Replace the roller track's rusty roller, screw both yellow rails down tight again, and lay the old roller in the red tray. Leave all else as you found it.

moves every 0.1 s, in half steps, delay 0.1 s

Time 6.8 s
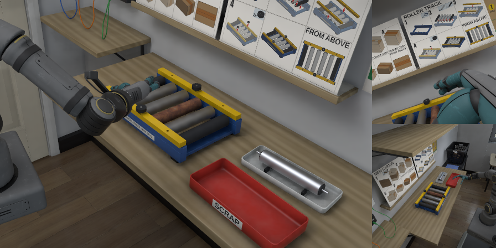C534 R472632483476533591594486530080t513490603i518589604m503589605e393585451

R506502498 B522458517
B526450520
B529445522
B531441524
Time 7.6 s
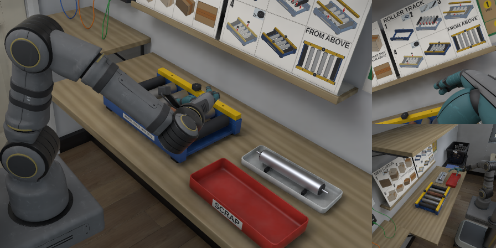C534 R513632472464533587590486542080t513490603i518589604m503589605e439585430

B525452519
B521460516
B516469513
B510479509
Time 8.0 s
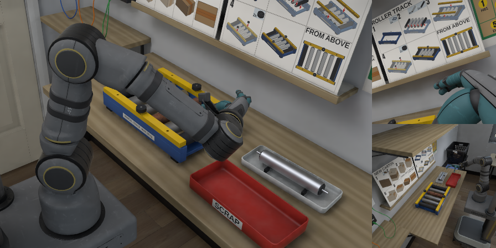C534 R527632469461533586588486546080t513490603i518589604m503589605e453585425

B504490504
hold
hold
hold
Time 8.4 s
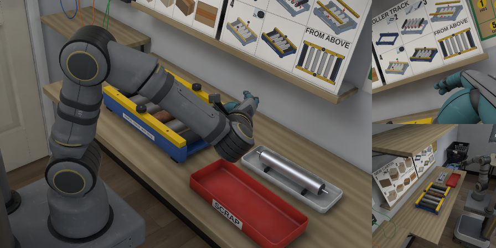C534 R530632469460533585587486547080t513490603i518589604m503589605e459585423

hold
hold
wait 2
Re500500508
hold
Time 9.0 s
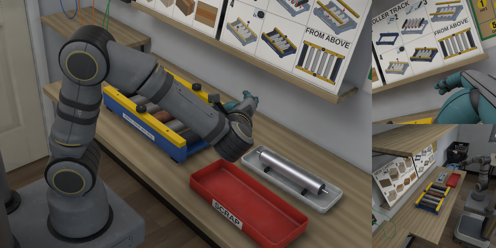C534 R530632469460533585587486547080t513490603i518589604m503589605e459585423

hold
Re501500512
hold
Re503500518
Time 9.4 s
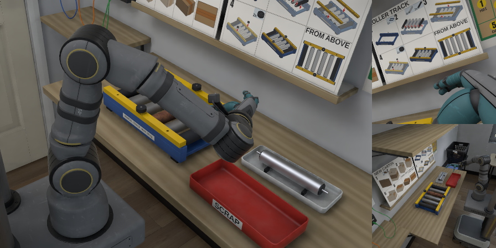C534 R530632469460533585587486547080t513490603i518589604m503589605e459585425

hold
R491502511494500498500
R477504521486502495500
R458508538476504491500e429494440
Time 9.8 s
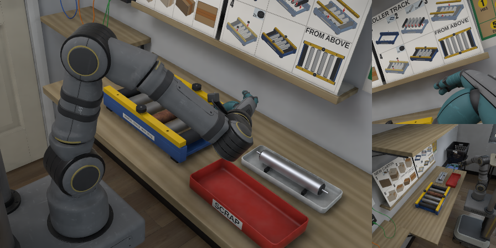C534 R529633470460535585587487547080t513490603i518589604m503589605e459585426

R443510553467504490500
R431514564459506486500
R425514566455506484500
R426514568455508482500
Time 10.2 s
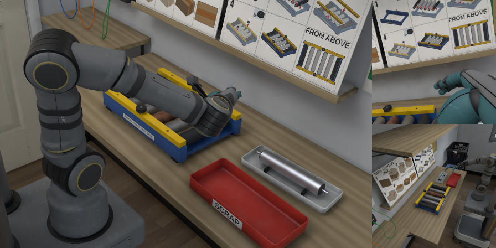C534 R519635479465553577588491547080t513490603i518589604m503589605e446584414

R426514568455508482500
R428514570455508482500
R426514570455506482500
R426514572457506484500
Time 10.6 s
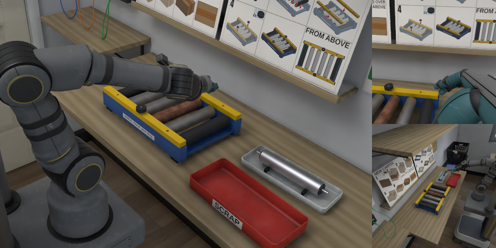C534 R506638490474575561589494545080t513490603i518589604m503589605e433587407

R426516572457506484500
R426516572455508484500
R424518572455508484500
R424520574455508484500
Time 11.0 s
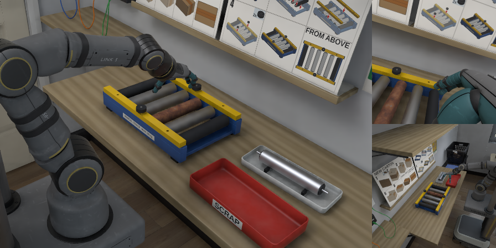C534 R494641501485590540591497542080t513490603i518589604m503589605e425588413

R422520574457506484500
R426520572457506486500
R428518568459506486500
R439516557465506488500
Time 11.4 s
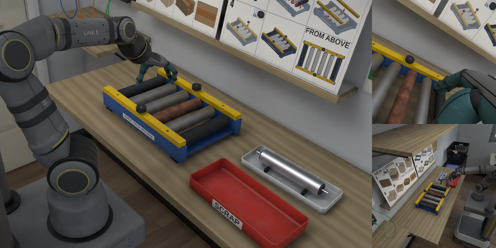C534 R481645513495599515592499539080t513490603i518589604m503589605e419589425

R452512545474504491500
R471508528484502495500e506502532
Re507498514
hold
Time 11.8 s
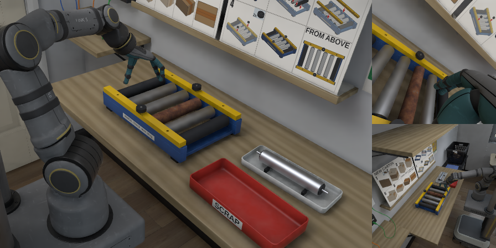C534 R473647520500600500593500536080t513490603i518589604m503589605e419590436

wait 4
R504498500
hold
hold
hold
R502506498500506500500t500504501i500496501m500496500
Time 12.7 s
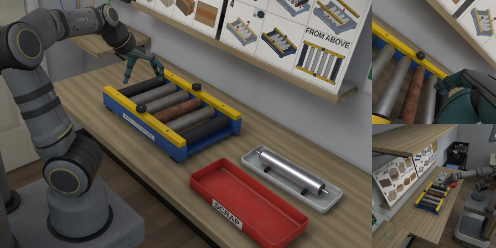C534 R473647520500600500593500537080t513490603i518589604m503589605e420590436

R502514498500514500500m500495500e498504508
R502522498500520500500t500504501i500495501m500495500e499504514
R500524498500524500500t500507500i500494500m500495500e497506518
R500524496500524500500t500506500m500495500e495506520
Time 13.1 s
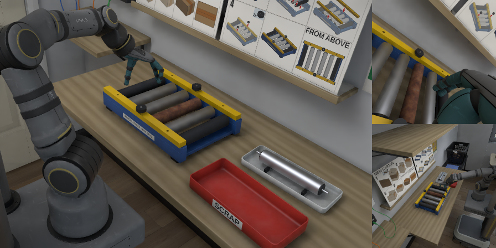C534 R473649520500600500595500531079t513493604i518585605m503585605e420591437

R500526496500526500500i500496500m500495500e491510521
R500526496500526500500t500505500i500495500m500495500e493510522
R500526498500526500500t500506500i500495500m500495500
R500526498500526502500m500495500
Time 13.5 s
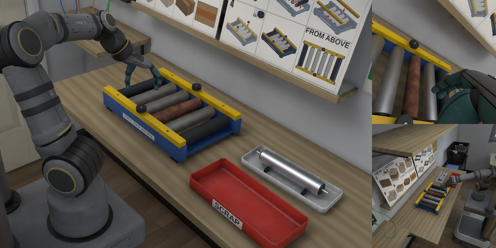C534 R473654519500600500599500516067t513500604i518579605m504579605e419592441

R500526496500524502500t500505500i500495500m500495500
R500526496500524500500t500505500i500495500m500495500
R500524496500526500500t500505500i500495500m500495500
R500526498500526500500t500505500i500495500m500495500
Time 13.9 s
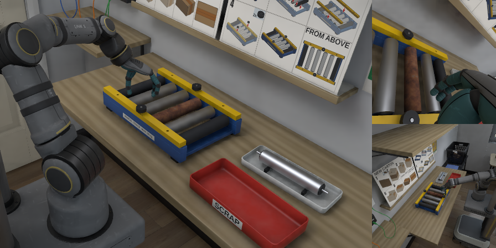C534 R472659519500600500600500499053t513507604i518572605m504573605e415596447

R500526498500526500500t500504500i500495500m500495500
R500532498500522500500t500504500i500495500m500495500
R500536496500518500500t500504500i500495500m500495500
R502540498t500504500i500495500m500495500
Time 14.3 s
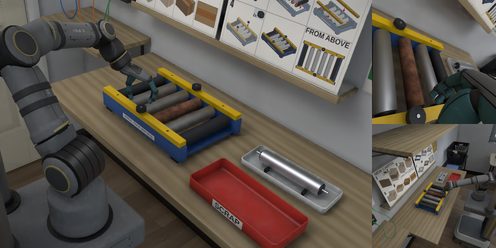C534 R472663519500600500599500486043t513511604i518567605m504568605e413599450

R502538498t500504500i500495500m500495500
R502526500t500504500i500495500m500495500
Rt500504500i500495500m500495500
Rt500504500i501500500m500495500
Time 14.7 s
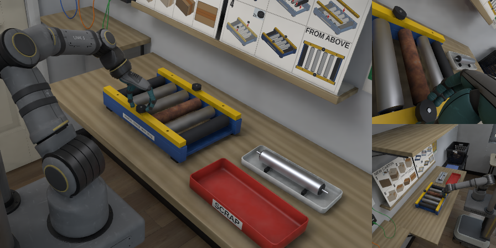C534 R472670518500600500598500481034t513515604i518561605m504562605e412601453

Rt500504500i500501500m499500500
Rt500504500m500501500
Rt500504500
Rt500504500
Rt500505499i500495499m500497499
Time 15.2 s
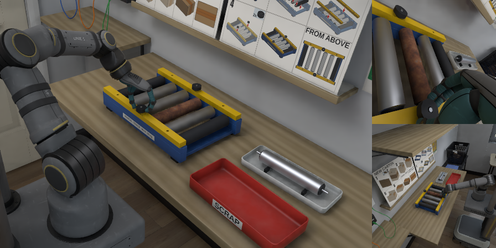C534 R472670519500600500598500481028t513521605i518562606m504561606e412602453

R502500500500494500500t501516495i500487497m500493498
R502500498500484500500t503527489i499480494m500489496
R502500498500458500500t503530487i499479493m500488496
R504500498500432500500t503527489i499481494e537448442
R504500498500414502500t502527489i499480494
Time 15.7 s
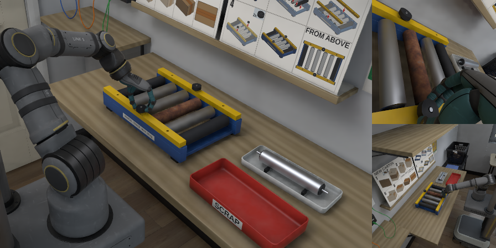C534 R472670519500600500600500491024t513523604i518560605m503560605e412600451

R504500500500406502500t500521493i500485496m501492498
R504500500500404502500t500524491i500484495
R502500500502410500500t500528489i500482495m502492498
R502500502502436500500t501531487i499481494m501490497
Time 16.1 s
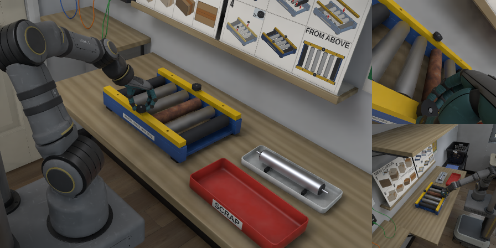C534 R472670518500600500587500549024t514522604i518558605m502558605e427588436

hold
R502500502500490500500m501490496
hold
R504500502
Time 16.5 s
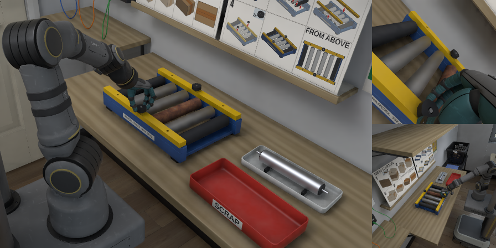C534 R472670518500600500575500566023t513522604i518558605m503558605e431586433

Rt501524491i499486495m501492497
R502500500t500508498i500495499m500497499
R500500498t500499500i500501500m500501500
R496500496t500499500i500501500
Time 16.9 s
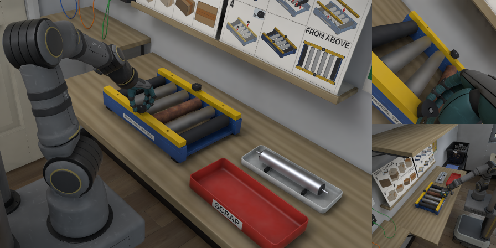C534 R472670518500600500575500566025t513521604i518559605m503559605e431586434

R490500495t500499500i500502500m500502500
R472502499t500498500i500501500m500502500
R452502503t500493500i500504500m500504500
R442502501t500488500i499510500m501508500
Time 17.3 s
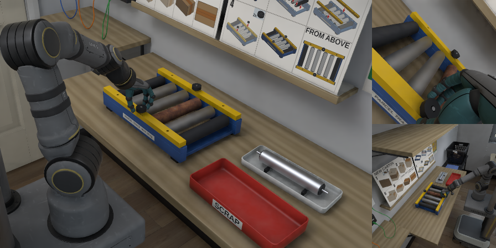C534 R468670518500600501575499566035t513519604i519563605m502570606e429586433

R445500491t500489500i499511500m502504499
R462500472i499506500
R482498459i500500499m501496499
R505498450i500498500m500493499
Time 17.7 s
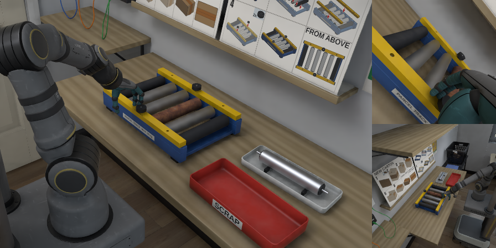C534 R460670516500600501574499567054t513508604i518572605m506579605e425587428

R527500446m499492499
R546500454m496494499
R556502469m496500500
R552502495m497503501
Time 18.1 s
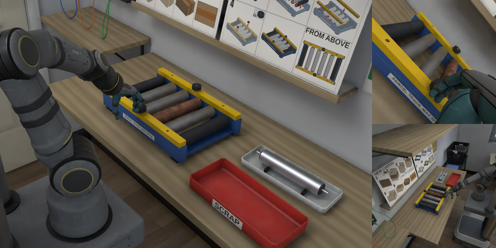C534 R464670509500600501574499567047t513508604i518567605m505568604e424587423

R547502514i499507500
R530500534i500511500m500501501
R511500550i501516500
R485498557i501517500e532494538
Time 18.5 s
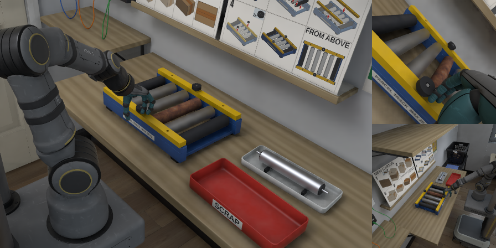C534 R471670510500600500575500566046t513508604i515562605m503570605e427586426

R463496556i503513500
R454496535i503503500
R451498515i502497500
R457498490i501493501m501493500
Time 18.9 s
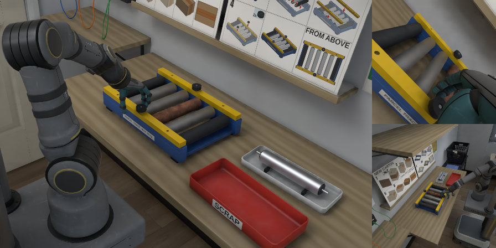C534 R464670518500600500575500566057t513508604i518578605m503577605e431586431

R468498470m500491500
R492498454i500495500m500490499
R511498447m499490499
R533498450m498494499
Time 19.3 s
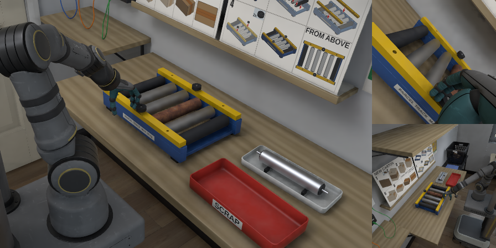C534 R460670514500600501574499567050t513508604i518571605m506569605e427586427

R548500459
R553502479m498502501
R552502499i499504501m498503501
R541500522i499508501m499505501
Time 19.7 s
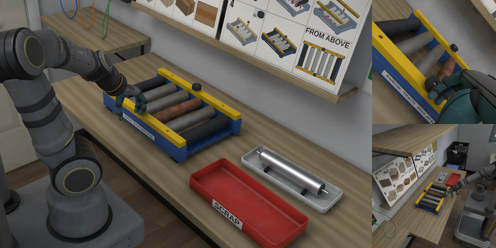C534 R467670508500600501575499567043t513508604i518561604m503566605e427586423

R524502541i499513501m500504500
R501500554i501517501
R479498559i501518500
R459496548i503509499
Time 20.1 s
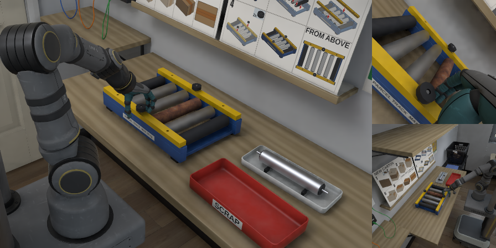C534 R470670513500600500576500566052t513508604i514575605m503570605e432585428

R451496529i503502500
R452498505i502495500
R459498484i501493501m502492500
R478498463i500493500m501490499
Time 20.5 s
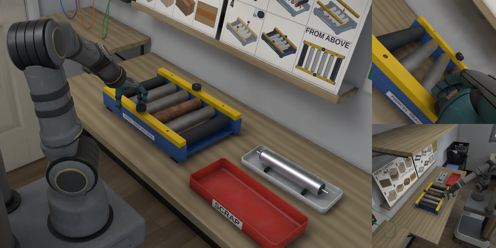C534 R463670518500600500575500566057t513508604i518576605m504578605e434585431

R497498452m500489499
R519498447i500498500m499490499
R537498452
R550500467
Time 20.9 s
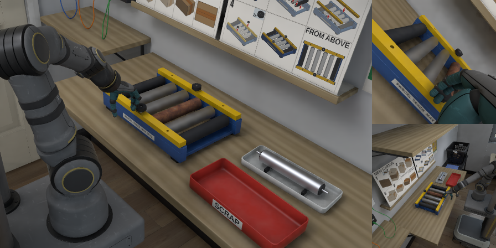C534 R462669510500600501574499567047t513508604i518570605m505565604e427586423

R553500485m498502501
R550500507i499505500m498504501
R538500528i499510500m499505501
R516500545i500514500
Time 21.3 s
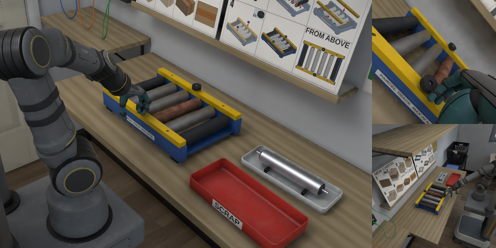C534 R469669508500600500575499566043t513508604i517559604m503567605e429586423

R497500556i501517501
R488498547i503516500m500501500
R488496529i505506500
R496496508i503499500
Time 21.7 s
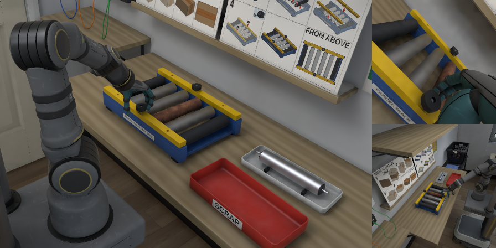C534 R469670516500600500575500566054t513508604i517578605m503572606e436584429

Ri501494500
Ri499493500
R498498502m501497499
R485496511i499497500
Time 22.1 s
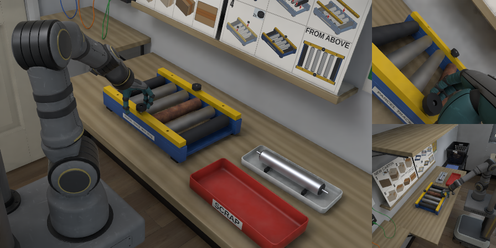C534 R469670516500600500575500566053t513508604i518573605m503573606e436584430

R469496518i500496500
R459496514m501495499
R456498502m501492499
R465498482i500500501m501490499
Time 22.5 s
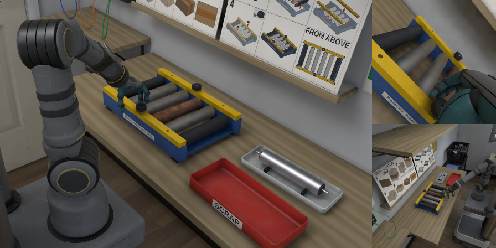C534 R464669518500600500575500566053t513508604i518570605m504576605e438584431

R476498465m500490499
R496498454i500501500m500491499
R513498451m499495500
R532500454
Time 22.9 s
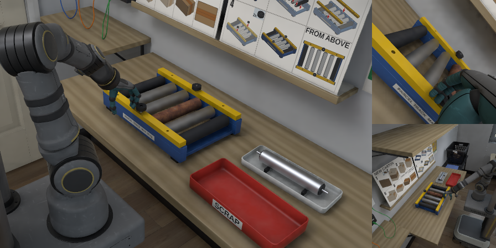C534 R460669513500600501575499566048t513508604i518570605m505566604e431585426

R544500464m499502501
R549500479m498504501
R548500497m498504501
R541500518i500506501m499504501
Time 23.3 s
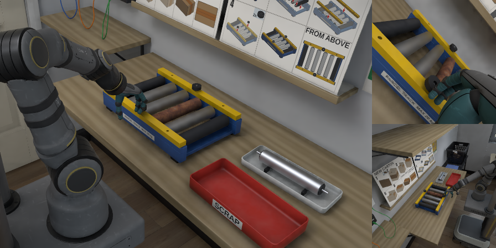C534 R466669508500600501575499566045t513508604i518565605m504566605e428586421

R530500534i500509501
R511502548i501512501m501502500
R495500552i502511500
R496498544m500501500
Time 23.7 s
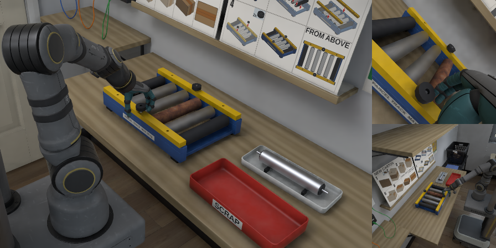C534 R471669513500600500575500566052t513508604i516576605m503570605e434585426

R512496531i502498500
R519496517i501496500
Ri500495500
hold
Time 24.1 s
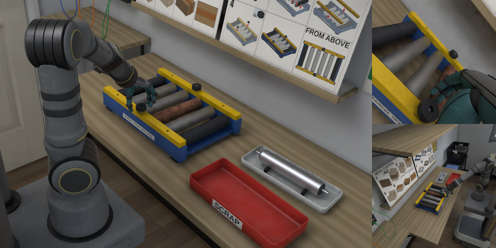C534 R472669518500600500575500566051t513508604i518573605m503571606e442584431

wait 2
Rt500505500i500495500m500495500
R502500500500498500500
Ri500495500m500495500
R500500500500496500500t499504500i500495500m500494500
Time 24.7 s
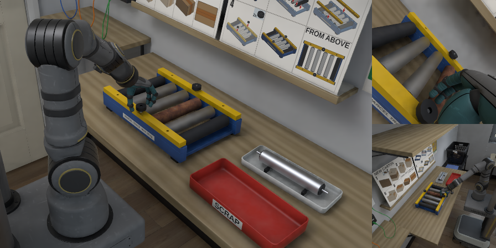C534 R472669518500600500575500566043t513511604i518567605m503567606e442584431

Rt499504500i500495500m500494500
R502498500500496500500t500504500i500495500m500494500
R502498500500494500500t500504500i500494500m500494500
R502498500500492500500t500504500i500495500m500494500
